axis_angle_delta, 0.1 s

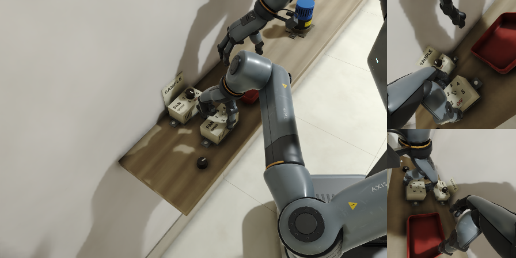R 423 -222 103, 0 -1 -100, 99 14 0, 74, tips 17 1 124, 28 92 125, 6 92 125, -13 40 67. L 495 -50 36, 0 27 -96, -79 59 17, 52, tips 16 -8 123, 26 -77 124, 6 -76 124, -14 -43 56. Base. Camera 476 477 737, 10 -58 -81, -99 -4 -9

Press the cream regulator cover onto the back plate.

right position: 0.0 0.0 0.0; gripper: 7.4; thumb: 0.0 0.0 0.0; index: 0.0 0.0 0.0; middle: 0.0 -0.1 0.0; ring: 0.0 0.0 0.0
left position: -0.2 0.1 -0.1; rotation: 0.53 0.80 -0.29 1.0; gripper: 3.7; thumb: 0.1 -2.5 -0.3; index: -0.1 1.1 -0.2; middle: 0.0 1.2 -0.3; ring: 0.0 0.0 0.0
base: 0.0 0.0 0.0
